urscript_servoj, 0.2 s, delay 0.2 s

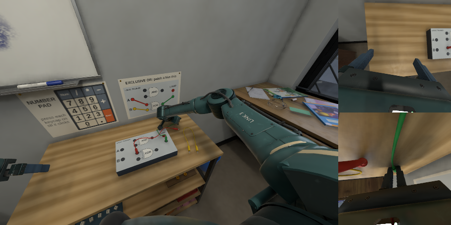R joints 87 22 -122 62 57 -72 -64, 640 -313 796, 37 -60 -71, 85 52 1, 11. L joints 114 81 -111 129 -102 65 -144, 431 296 960, 48 -13 -87, -27 -96 0, 110. Torso joints 344. Base. Camera 110 -34 1288, 75 -32 -58, -39 -92 0
servoj([1.5110, 0.3853, -2.1235, 1.0776, 0.9886, -1.2596, -1.1169]) # right
rq_move(230) # right
servoj([1.9860, 1.4093, -1.9301, 2.2559, -1.7877, 1.1387, -2.5113]) # left
rq_move(0) # left
set_torso([0.344])
set_base([0.000, 0.000, 0.0000])

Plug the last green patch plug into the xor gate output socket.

servoj([1.5520, 0.4123, -2.1096, 1.1354, 0.9953, -1.2900, -1.1191]) # right
rq_move(255) # right
servoj([1.9866, 1.4099, -1.9297, 2.2569, -1.7875, 1.1394, -2.5111]) # left
set_base([0.000, 0.000, -0.0001])
